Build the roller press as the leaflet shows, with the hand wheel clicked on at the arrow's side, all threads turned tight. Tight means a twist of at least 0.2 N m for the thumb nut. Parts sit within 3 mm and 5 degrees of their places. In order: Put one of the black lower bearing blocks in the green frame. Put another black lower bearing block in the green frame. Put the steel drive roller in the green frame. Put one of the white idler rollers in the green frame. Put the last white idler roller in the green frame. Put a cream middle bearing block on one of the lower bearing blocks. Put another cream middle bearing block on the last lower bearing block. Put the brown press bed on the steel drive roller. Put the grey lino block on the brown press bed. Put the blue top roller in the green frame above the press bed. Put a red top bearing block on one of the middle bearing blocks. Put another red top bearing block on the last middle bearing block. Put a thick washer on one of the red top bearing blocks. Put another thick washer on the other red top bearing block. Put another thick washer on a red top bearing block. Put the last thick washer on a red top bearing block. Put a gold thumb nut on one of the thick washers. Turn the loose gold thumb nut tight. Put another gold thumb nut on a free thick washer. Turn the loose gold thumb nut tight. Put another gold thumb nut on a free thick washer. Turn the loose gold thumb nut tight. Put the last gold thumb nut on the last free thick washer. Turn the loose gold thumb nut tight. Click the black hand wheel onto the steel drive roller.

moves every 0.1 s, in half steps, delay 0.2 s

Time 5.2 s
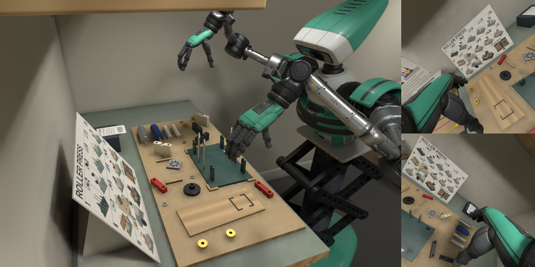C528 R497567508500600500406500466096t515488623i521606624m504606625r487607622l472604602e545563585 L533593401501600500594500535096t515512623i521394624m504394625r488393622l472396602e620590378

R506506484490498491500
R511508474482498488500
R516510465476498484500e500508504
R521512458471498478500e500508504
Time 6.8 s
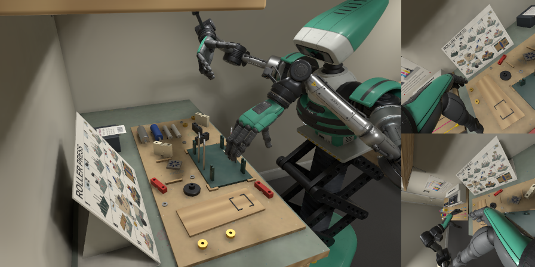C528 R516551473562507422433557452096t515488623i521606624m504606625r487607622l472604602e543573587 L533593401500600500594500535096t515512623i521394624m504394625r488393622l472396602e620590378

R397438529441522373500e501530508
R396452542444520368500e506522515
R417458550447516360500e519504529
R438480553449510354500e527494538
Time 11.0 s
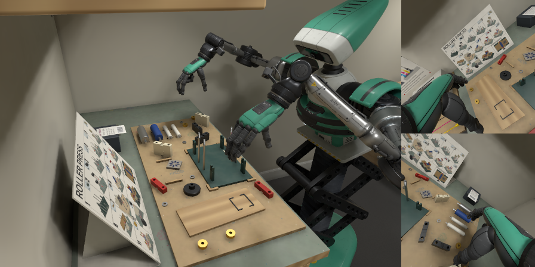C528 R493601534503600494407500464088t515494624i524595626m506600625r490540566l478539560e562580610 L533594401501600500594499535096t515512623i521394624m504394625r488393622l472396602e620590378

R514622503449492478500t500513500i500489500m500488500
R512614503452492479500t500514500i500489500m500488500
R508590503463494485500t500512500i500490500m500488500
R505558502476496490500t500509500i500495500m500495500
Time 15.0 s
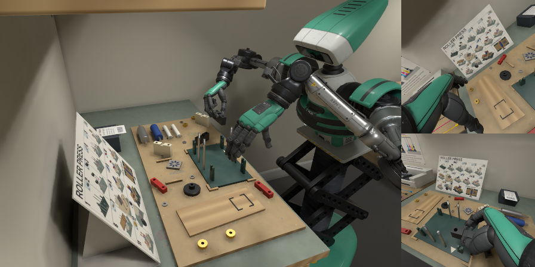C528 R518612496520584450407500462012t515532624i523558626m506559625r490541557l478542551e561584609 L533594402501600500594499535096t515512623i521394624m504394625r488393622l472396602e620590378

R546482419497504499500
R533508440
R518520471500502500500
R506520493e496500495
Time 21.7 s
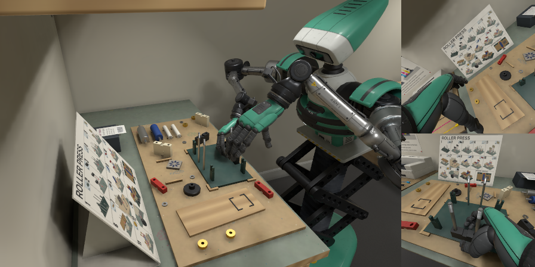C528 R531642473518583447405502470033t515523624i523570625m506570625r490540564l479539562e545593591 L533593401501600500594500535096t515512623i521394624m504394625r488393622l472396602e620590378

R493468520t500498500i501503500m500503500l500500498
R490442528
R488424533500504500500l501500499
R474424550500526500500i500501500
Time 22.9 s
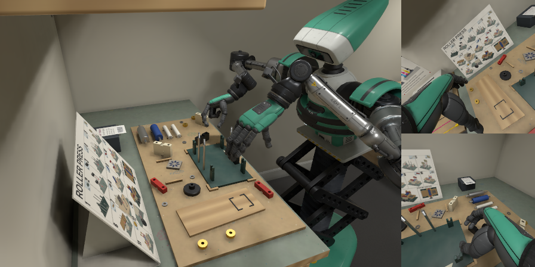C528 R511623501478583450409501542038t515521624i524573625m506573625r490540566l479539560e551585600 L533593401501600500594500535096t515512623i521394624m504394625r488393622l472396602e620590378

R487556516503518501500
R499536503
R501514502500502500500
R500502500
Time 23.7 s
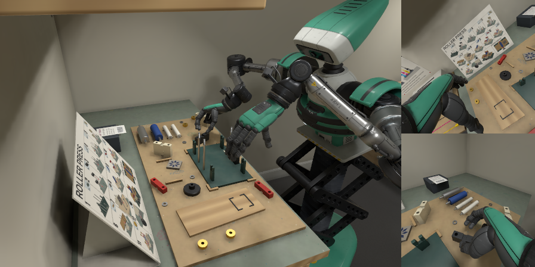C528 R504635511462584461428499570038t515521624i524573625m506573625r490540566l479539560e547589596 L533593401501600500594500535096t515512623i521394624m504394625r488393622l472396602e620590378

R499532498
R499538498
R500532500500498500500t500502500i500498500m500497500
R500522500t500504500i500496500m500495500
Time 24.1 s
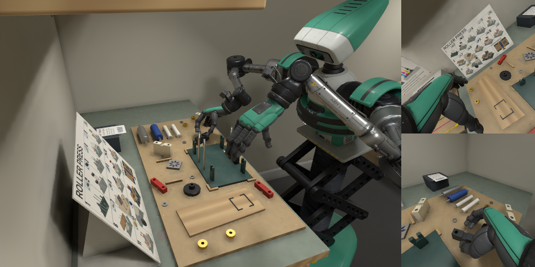C528 R504639511462584461428499570038t515521624i524573625m506573625r490540566l479539560e547590595 L533594401501600500594500535096t515512623i521394624m504394625r488393622l472396602e620590378

R501512502i500496500m500495500
R500504500t500504500i500496500m500495500
Ri500496500m500495500
Rt500503500i500496500m500495500
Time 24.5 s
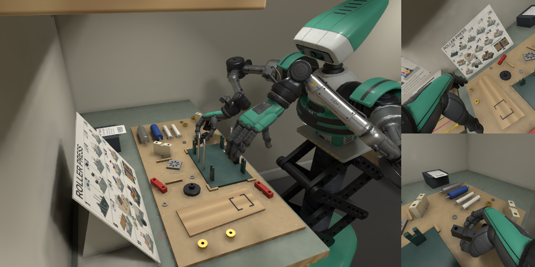C528 R504644511462584461428499569030t515524624i524570625m506568625r490540566l479539560e547592595 L533593401501600500594500535096t515512623i521394624m504394625r488393622l472396602e620590378

Rt500503500i500496500m500495500
Ri500496500m500495500
Rt500503500i500496500m500495500
Rt500503500i500495500m500499499
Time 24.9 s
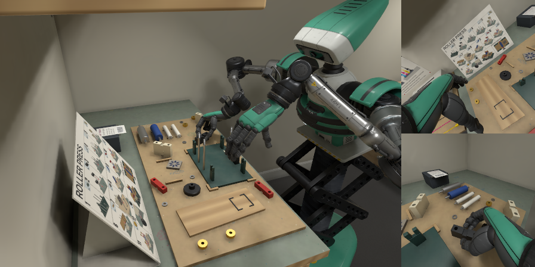C528 R503644511462584461428499569022t515527624i524565625m506563625r490540566l479539560e547592595 L533594401501600500594500535096t515512623i521394624m504394625r488393622l472396602e620590378

Rt500503500i500495500
Rt500499500i500495500m500501500
Rt500504499i499498499m500497499
Rt501514496i498494498m500493498r500500498l500500497
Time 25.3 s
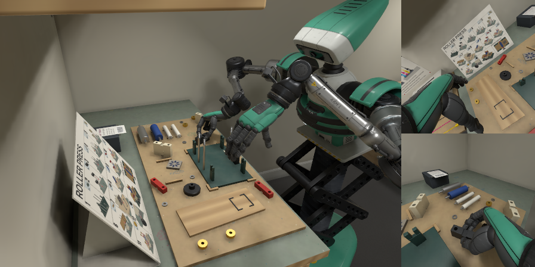C528 R504644511462584461428499569016t515529624i524560626m506561625r490540566l479539560e547592595 L533594401501600500594500535096t515512623i521394624m504394625r488393622l472396602e620590378

Rt503524492i498491496m499489495r500500497
Rt503525491i498489496m499489495
Ri498488496m499488495r500500497l501500497
Rr500500497
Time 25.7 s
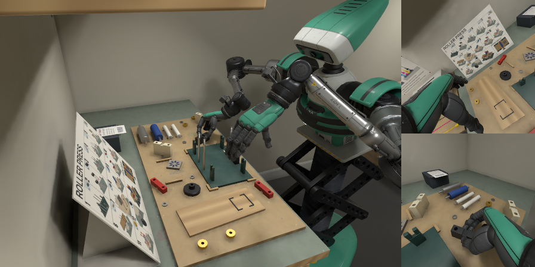C528 R503644511462584461428499569013t515531624i523559625m506559625r490540563l479539558e547592595 L533594401501600500594499535096t515512623i521394624m504394625r488393622l472396602e620590378

hold
Ri499488495r500500497l500500498
R500498500
R500488500r500501497l500500498
R500474496500498500500
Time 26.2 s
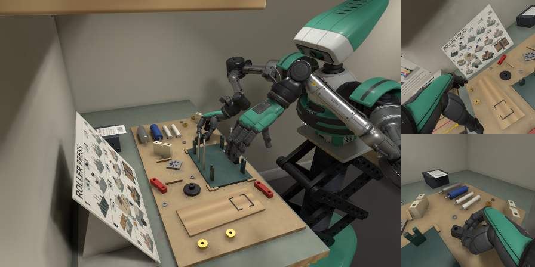C528 R503644511462584461428499569013t515532624i523559625m506559625r490540561l479540555e547592595 L533593401501600500594500535096t515512623i521394624m504394625r488393622l472396602e620590378

R500450478500486500500l500501498e497478499
R495430458500472500500e497470497
R493418438500458500500r499501499e496468495
R492416425500450500500e493470490
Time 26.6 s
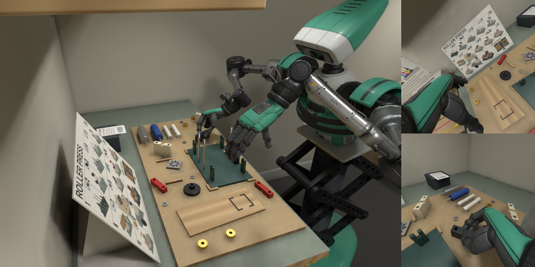C528 R504639509464584460425499566013t515531624i524559625m506559625r490541557l479540553e547590595 L533593402501600500594500535096t515512623i521394624m504394625r488393622l472396602e620590378

R492416421500446500500r500501499l500501499e491472489
R490416420498446501500e488474483
R490416420498446501500e485474476
R490414420498446501500r499501499e483474470
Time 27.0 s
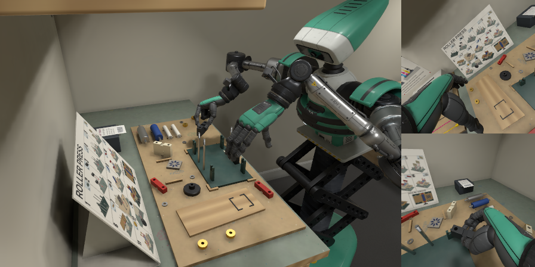C528 R503622494479584451408500538012t515532624i524559625m506559625r490542557l478541552e545584593 L533593401501600500594500535096t515512623i521394624m504394625r488393622l472396602e620590378

R492416419500446500500e479474461
R491418417498446501500e476474449
R491432417498446501500
R491458423498450501500
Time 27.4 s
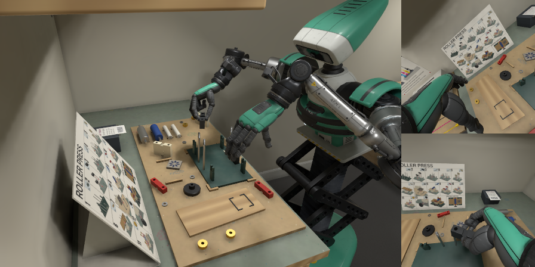C528 R501605477500585447400500501012t515531624i524559625m506559625r490542556l478542551e542578586 L533593402501600500594500535096t515512623i521394624m504394625r488393622l472396602e620590378

R494516450498466501500
R498568479
R498574496499496498500
R500544500
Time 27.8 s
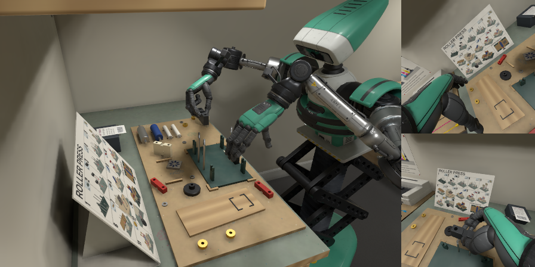C528 R501597462517584449405500468012t515531624i524559625m506559625r489543556l478542551e537577576 L533594401501600500594500535096t515512623i521394624m504394625r488393622l472396602e620590378

hold
hold
R501500502
hold
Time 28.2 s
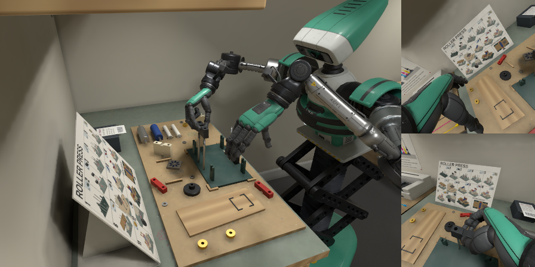C528 R501608462519584449406501466012t515531624i524559625m506559625r489543556l478542551e537581576 L533593402501600500594499535096t515512623i521394624m504394625r488393622l472396602e620590378

hold
hold
R500500500501500502500
R498502501503500503500
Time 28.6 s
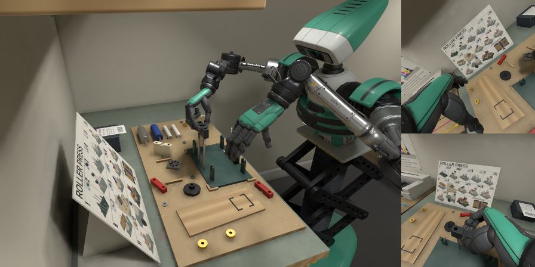C528 R501608462519584449406501466012t515531624i524559625m506559625r489543556l478542551e537581576 L533594401501600500594499535096t515512623i521394624m504394625r488393622l472396602e620590378

R496506502503500503500
R498508501
R500510500
R501508502e501496502
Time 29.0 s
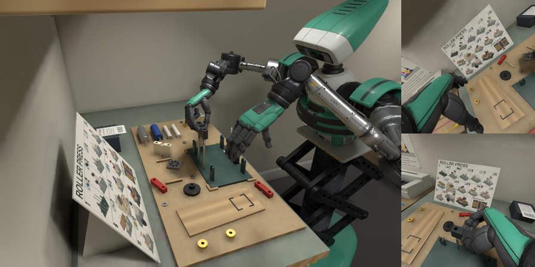C528 R500609462517585451406500466012t515531624i524559625m506559625r489543556l478542551e537581576 L533594401501600500594499535096t515512623i521394624m504394625r488393622l472396602e620590378

R501508502
R500508500
R500510500
R500510500
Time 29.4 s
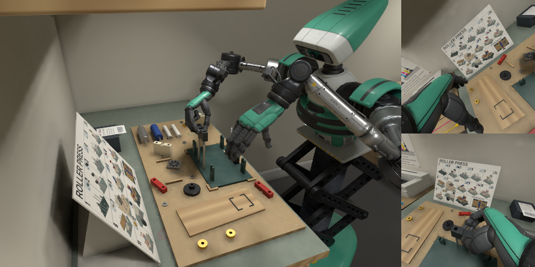C528 R500611462517585451406500466012t515531624i524559625m506559625r489543556l478542551e537581577 L533594401501600500594499535096t515512623i521394624m504394625r488393622l472396602e620590378

R500510500
R502510499
R502510499
R501510502
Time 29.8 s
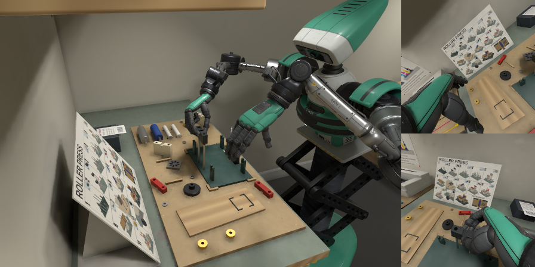C528 R500613462517585451406500466012t515531624i524559625m506559625r489543556l478542551e537582577 L533593401501600500594500535096t515512623i521394624m504394625r488393622l472396602e620590378

R501508502
R500508500
R500508500
hold
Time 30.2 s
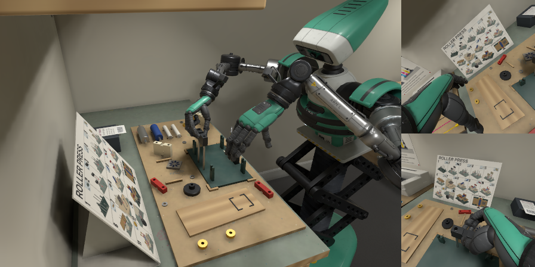C528 R500615462517585451406500466012t515531624i524559625m506559625r489543556l478542551e537583577 L533594401501600500594499535096t515512623i521394624m504394625r488393622l472396602e620590378

hold
hold
R502510499
R502526499
R500542500
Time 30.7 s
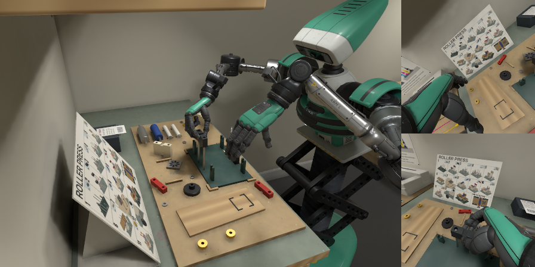C528 R500616462517585451406500466012t515531624i524559625m506559625r489543556l478542551e537584577 L533594401501600500594499535096t515512623i521394624m504394625r488393622l472396602e620590378

R500552500t502523492m500488494
R500556500e501516502
R500556500
R500556500
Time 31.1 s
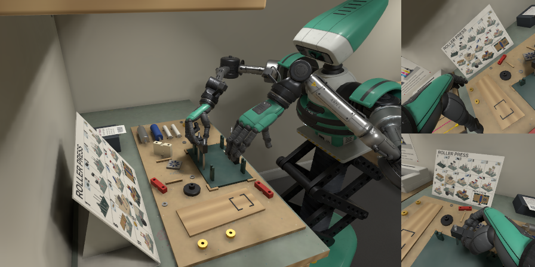C528 R500624462517585451406500466012t515531624i524559625m506559625r489543556l478542551e537587577 L533594401501600500594500535096t515512623i521394624m504394625r488393622l472396602e620590378

R501556502
R501544502
R500530500
R500520500
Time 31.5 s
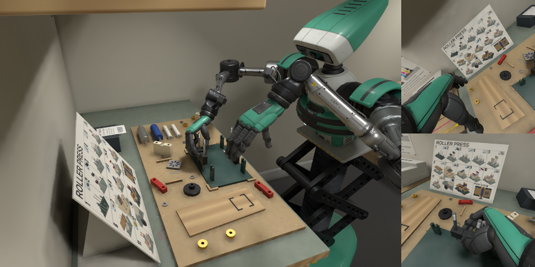C528 R500636462518585451406500466013t515531624i524558625m507559625r489543556l478542551e537591577 L533594401501600500594500535096t515512623i521394624m504394625r488393622l472396602e620590378

R500516500
R500510500
hold
hold
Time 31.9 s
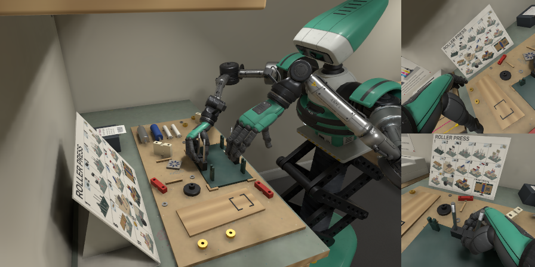C528 R500642462517585451406500466013t515531624i524558625m507559625r489543556l478542551e537594577 L533593401501600500594500535096t515512623i521394624m504394625r488393622l472396602e620590378

Rt501512496i498495498m499494497
Rt500499500i500499500m500499500
Ri500501500m500501500
Rt500498500i501501500m500502500
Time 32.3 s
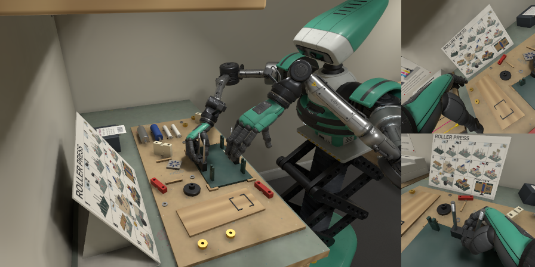C528 R500642462517585451406500466013t515531624i524559625m507559625r489543556l478542551e537594577 L533593401501600500594500535096t515512623i521394624m504394625r488393622l472396602e620590378

Rt500499500i500502500m500502500
Rt500498500i500503500m500503500
R500498500t500493500i500509500m500509500r500500503l500499503
Rt500494500r500499503
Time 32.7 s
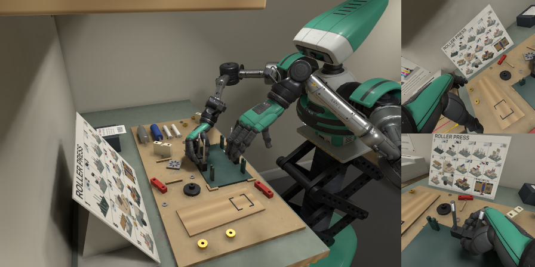C528 R500642462517585451406500466018t515528624i525561625m507561625r489543556l478542551e537594577 L533594401501600500594499535096t515512623i521394624m504394625r488393622l472396602e620590378

Rt500497500i499506500r500498507l501498506
Ri499503500r500499504
Rl500500503
Rr500500502l500500502
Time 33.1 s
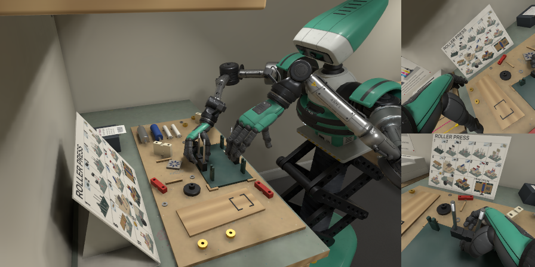C528 R500642462517585451406500466032t515523624i524569625m507569625r490541559l478540554e537594577 L533593401501600500594500535096t515512623i521394624m504394625r488393622l472396602e620590378

hold
Rr500500502l501499502
R500492504r500500502l501500501
R497478512l501500501
R492456523t500494500i500506500m500507500r500500502e506476519
R492434527t500493500i500507500r500499501e508466525
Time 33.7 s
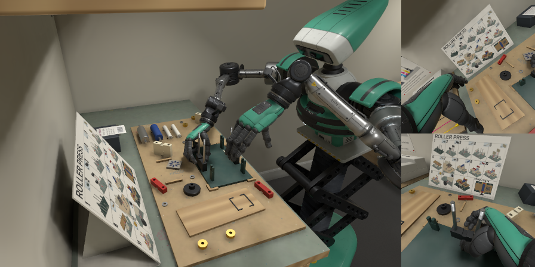C528 R500642463517585451406500466032t515523624i524570625m507570625r490541564l478539559e537594577 L533594401501600500594499535096t515512623i521394624m504394625r488393622l472396602e620590378

R479428537504500500500
R459438546510500504500
R433464557516500506500
R417492566520500507500
